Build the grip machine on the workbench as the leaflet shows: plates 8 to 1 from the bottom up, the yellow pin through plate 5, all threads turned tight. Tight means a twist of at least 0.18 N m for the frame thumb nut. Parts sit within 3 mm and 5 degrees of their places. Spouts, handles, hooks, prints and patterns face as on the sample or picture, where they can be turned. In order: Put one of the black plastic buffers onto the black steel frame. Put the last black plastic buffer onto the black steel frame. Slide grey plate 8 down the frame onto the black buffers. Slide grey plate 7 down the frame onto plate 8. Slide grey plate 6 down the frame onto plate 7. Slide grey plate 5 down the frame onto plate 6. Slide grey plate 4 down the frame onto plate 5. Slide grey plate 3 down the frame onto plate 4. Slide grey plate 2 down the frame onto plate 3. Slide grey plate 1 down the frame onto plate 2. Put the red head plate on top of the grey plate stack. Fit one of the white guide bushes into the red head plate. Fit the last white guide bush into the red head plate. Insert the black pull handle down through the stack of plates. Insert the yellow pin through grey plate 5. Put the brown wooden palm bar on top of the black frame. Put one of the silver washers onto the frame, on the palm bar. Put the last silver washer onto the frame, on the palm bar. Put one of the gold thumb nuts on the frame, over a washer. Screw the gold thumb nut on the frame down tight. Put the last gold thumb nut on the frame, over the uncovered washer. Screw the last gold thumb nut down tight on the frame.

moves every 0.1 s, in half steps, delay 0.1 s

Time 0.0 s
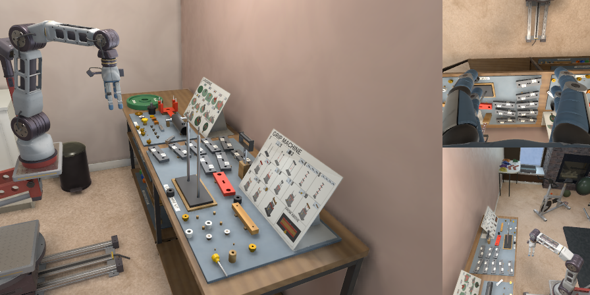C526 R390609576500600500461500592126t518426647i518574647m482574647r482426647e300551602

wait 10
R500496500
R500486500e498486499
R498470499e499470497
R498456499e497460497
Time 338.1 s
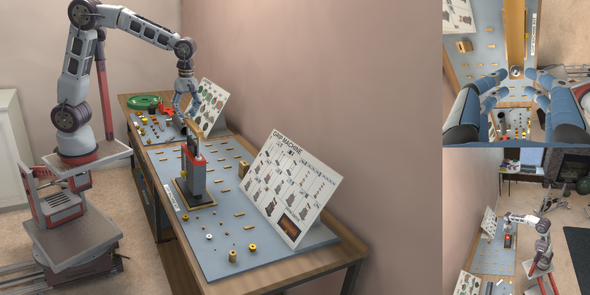C526 R470610554500600500407500462029t518478646i518523647m482522646r482478646e380523566

R521468429m500502500
R528480406t500499500
R531488396
R533492393
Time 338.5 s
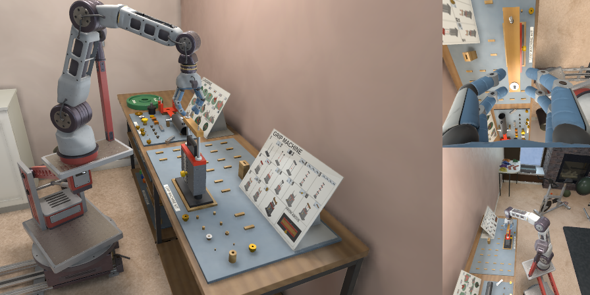C526 R474604539500600500407500462033t518475646i518524647m482524646r482475647e383524562

R533492393
R532492394
R531498396
R528522404500504500500
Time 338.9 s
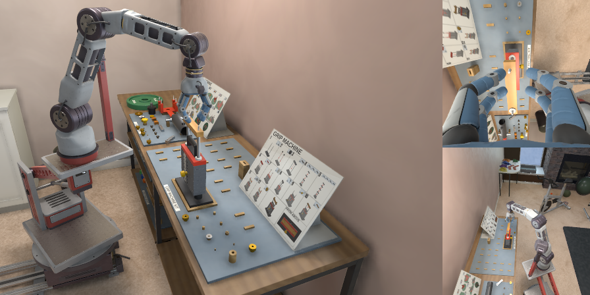C526 R481602517500600500407500462033t518476646i518525647m482524646r482475647e393530552

R525552413500506500500
R522574425498506499500
R521586435498506499500
R518590441498506499500
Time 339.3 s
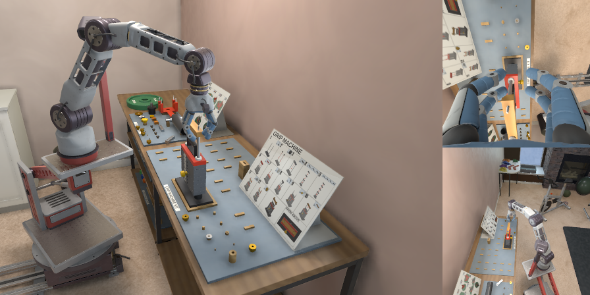C526 R486613499499600500406500466033t518476646i518525647m482524646r482475647e402537542

R518594443498506499500
R516592442
R518592441500504500500
R517592440501506498500
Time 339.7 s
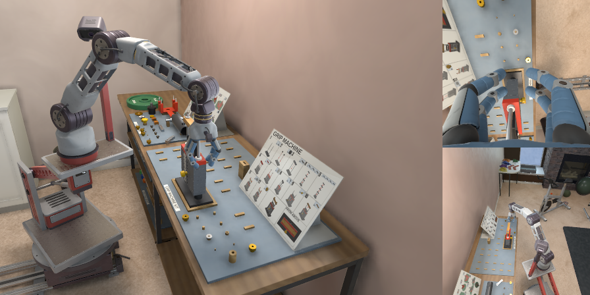C526 R490633487499600500405499469033t518476646i518525647m482524646r482475647e410546534

R516594442501506498500
R518592443498506499500
R518592443498506499500
R518592443498506499500
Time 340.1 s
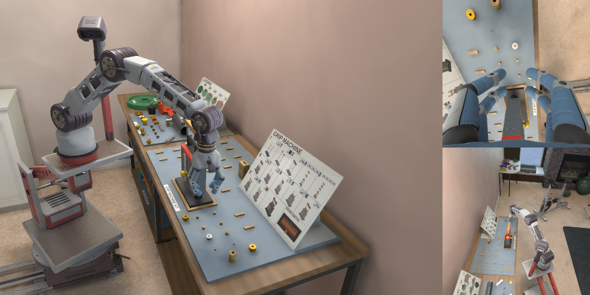C526 R493650476500600501404500473033t518476646i518525647m482524646r482475647e417559524

R516592442
R517592444500504500500
R515586450500504500500
R510572468498504499500
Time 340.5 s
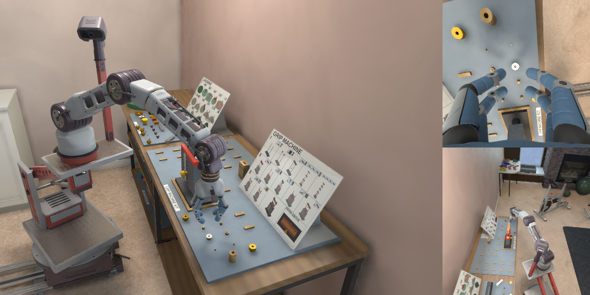C526 R497671463499600501403499477033t518476646i518525647m482524646r482475647e424576515

R506554485
R501528496
hold
hold
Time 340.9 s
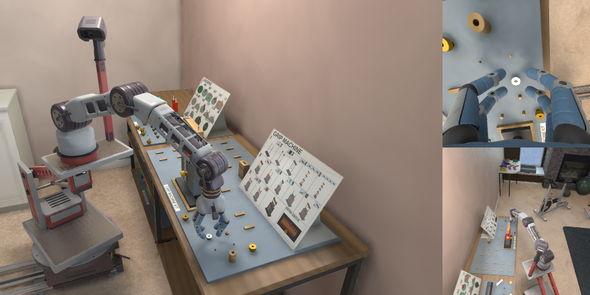C526 R498681460499600500403499478033t518476646i518525647m482524646r482475647e427585512

hold
R500514500
R502530501
R502540501
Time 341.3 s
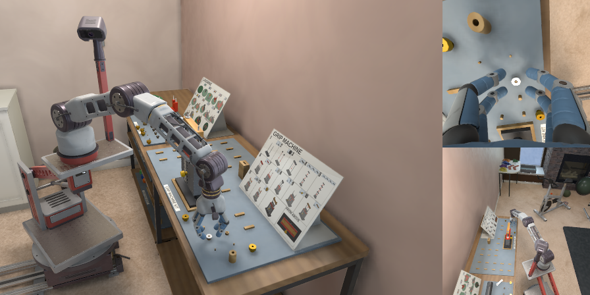C526 R498683460500600500403500478033t518476646i518525647m482524646r482475647e427585512

R501536503
R500530500
R500522500
R500514500
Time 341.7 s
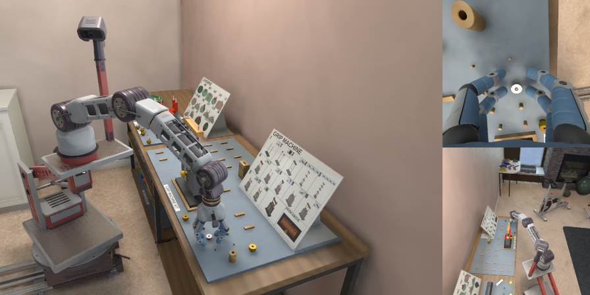C526 R498689460500600500403500478033t518476646i518525647m482524646r482475647e428589511

hold
R500500500
Rt500501500i500498500m500499500r500502500
Rt500505500i500495500m500495500r500505500
hold
Rt500505500i500495500r500505500
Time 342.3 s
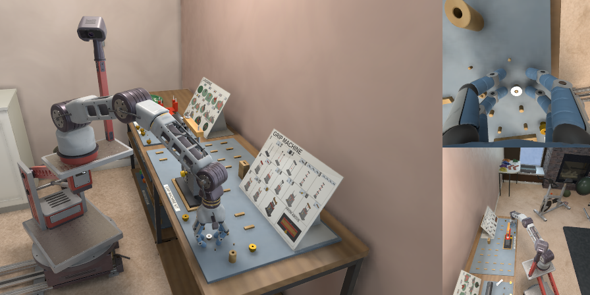C526 R498691460500600500403500478030t518477646i518523647m482523646r482477647e428590511

Rt500505500i500495500m500495500r500505500
Rt500505500i500495500m500495500r500505500
Rt500505500i500495500r500505500
Rt500505500i500495500m500499500r500501500
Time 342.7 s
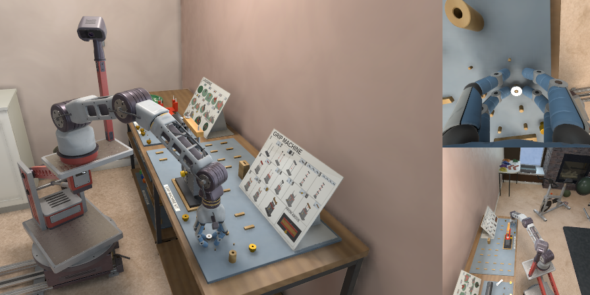C526 R498691460500600500403500478018t518484646i518517647m482518647r482482647e428590511

Rt500505500i500495500m500501500r500500499
Rt500505500i500495500
Rt500505500i500495500
Rt500505500i500495500m500499500
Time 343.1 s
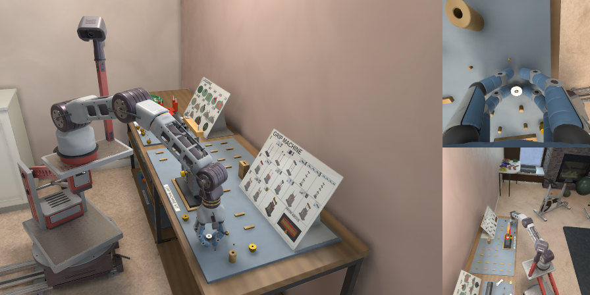C526 R498691460500600500403500478006t518490646i518512647m482518647r482482646e428590511

Rt500505501i500495500r500499501
Rt500501500i500498499m500497499r500501500
Rt500503498i500493497m500492497r500507498
Rt500509495i500485493m500484494r500516495
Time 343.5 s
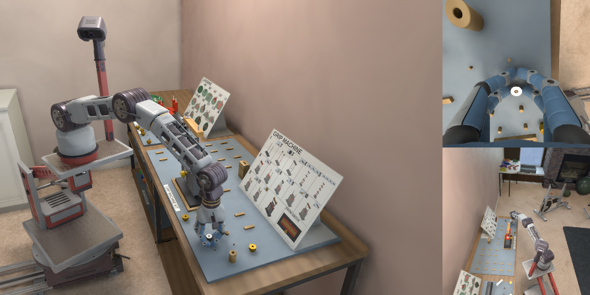C526 R498691460500600500403500478000t518494647i518508647m482518647r482482647e428590511

Rt500512494i500482491m500481493r500519493
Rt500505498i500492497m500491498r500509498
Rt500503499i500495499m500494499r500505499
Rt500502499i500496499
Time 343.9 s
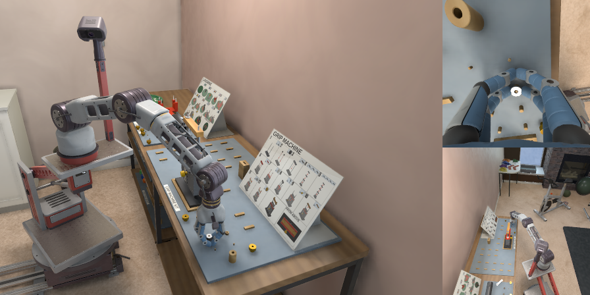C526 R498691460500600500403500478000t518495646i518506646m482515646r482484646e428590511

Rr500506498
R500496500i500495498
R500480500
R499458504
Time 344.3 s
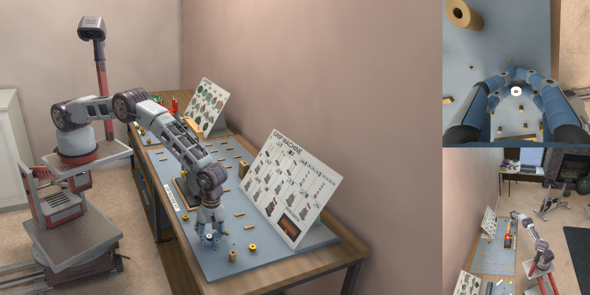C526 R498690460500600500403500478000t518494646i518507647m482516647r482483647e428590511

R495432518500498500500i500496498
R493414534
R492402544500496500500
R488402547502494501500i500496498
